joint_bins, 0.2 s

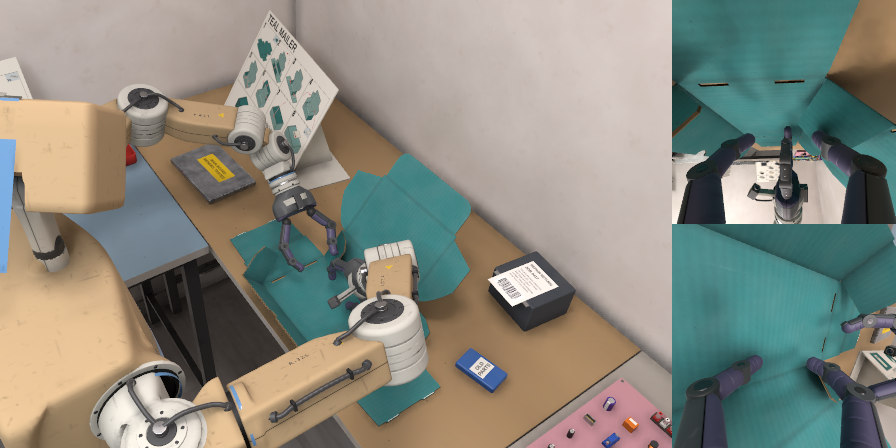R joints 98 13 -115 70 -33 26 71, 504 -17 36, 6 59 -81, -2 81 59, 50, tips 0 -33 145, 0 34 147. L joints 92 22 -107 61 -38 43 -37, 506 72 59, -6 -74 -67, 100 -7 0, 66, tips 0 41 146, 0 -42 147. Torso joints 418. Base. Camera -59 -659 1019, 47 56 -68, 78 -62 3

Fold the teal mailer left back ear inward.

128 128 128 128 128 128 128 143 128 128 128 128 128 128 131 138 125 132 126 133 123 133 128 128 128 128 128 128 128 128 128 128
